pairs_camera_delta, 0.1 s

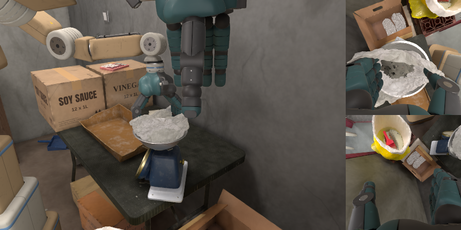R 41 -52 435, 4 94 34, 16 -34 92, 156, tips 0 -96 181, 43 93 184, 14 93 184, -14 93 184, -43 93 184. L -50 27 866, 4 96 26, -94 12 -31, 122, tips 0 72 182, 43 -76 184, 14 -76 184, -14 -76 184, -43 -76 184. Camera 1392, 1 -91 -41

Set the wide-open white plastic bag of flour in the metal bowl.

R: position x=+0 y=+0 z=+0 rotation rx=-0.1 ry=+0.0 rz=+0.0 thumb thumb_x=+0 thumb_y=+0 thumb_z=+0 index index_x=+0 index_y=+0 index_z=+0 middle middle_x=+0 middle_y=+0 middle_z=+0 ring ring_x=+0 ring_y=+0 ring_z=+0 little little_x=+0 little_y=+0 little_z=+0 | L: position x=+0 y=+2 z=+1 rotation rx=+0.0 ry=+0.1 rz=-0.1 grip=-5 thumb thumb_x=+0 thumb_y=-3 thumb_z=+0 index index_x=+0 index_y=+2 index_z=+0 middle middle_x=+0 middle_y=+2 middle_z=+0 ring ring_x=+0 ring_y=+2 ring_z=+0 little little_x=+0 little_y=+2 little_z=+0
